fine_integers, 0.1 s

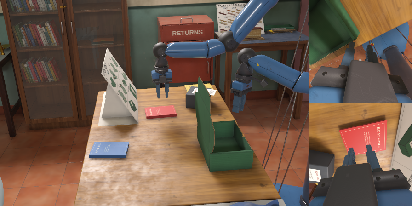R 619 -275 103, 0 1 -100, 100 -8 -1, 30. L 348 11 126, 14 6 -99, -75 -64 -14, 30. Base. Camera 924 1327 788, -15 -90 -41, -98 18 -4
61915,-27520,10344,-23021,-21244,-28,3011,34820,1106,12612,-27439,12709,-1518,2982,0,0,0

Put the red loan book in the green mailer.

61807,-27295,10497,-23045,-21268,-9,3011,34708,1342,12654,-27461,12717,-1560,2982,628,-1894,118
